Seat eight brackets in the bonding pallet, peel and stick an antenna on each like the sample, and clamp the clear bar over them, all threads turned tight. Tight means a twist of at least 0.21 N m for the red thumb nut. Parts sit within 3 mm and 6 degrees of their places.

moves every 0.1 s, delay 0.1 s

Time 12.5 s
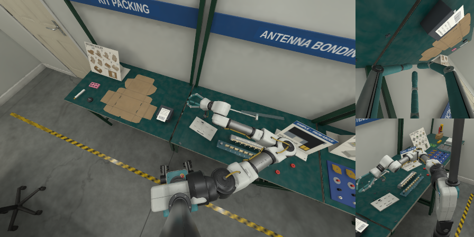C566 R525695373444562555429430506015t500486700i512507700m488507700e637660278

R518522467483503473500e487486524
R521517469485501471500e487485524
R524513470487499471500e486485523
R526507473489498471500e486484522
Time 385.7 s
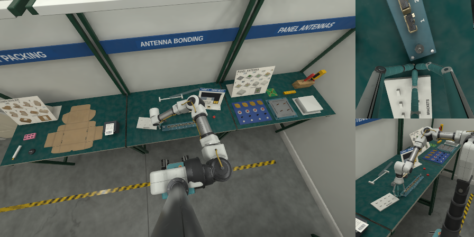C566 R454786357499600500433500426005t500491700i508505699m492505700e529660345

R499501491500513499500
R499500491500511499500
R499500492500510500500
R499500492500508500500t500500501
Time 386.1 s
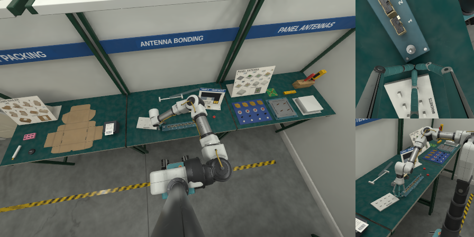C566 R454786354500600500423500436005t500491699i507504699m492504699e529659345

Ri501500501
R500500495500503500500
R500500497i502501500
Ri502501500
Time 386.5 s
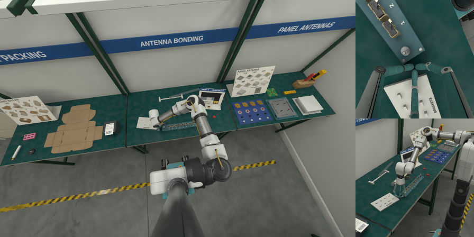C566 R454786353500600500419500442005t500491700i507504699m492505699e529659345

hold
hold
R499496500500491500500t500499500i499500500
R499492502500483500500
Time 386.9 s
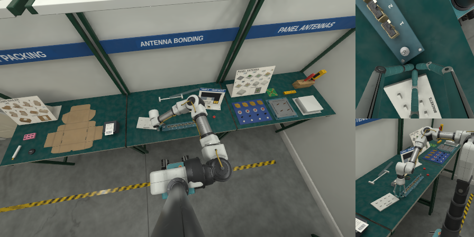C566 R454786353500600500419500442006t500491700i509505699m492505700e529659345

R499493503500474500500
R499496504500472500500e498498500
R499500503500478499500e497500499
hold
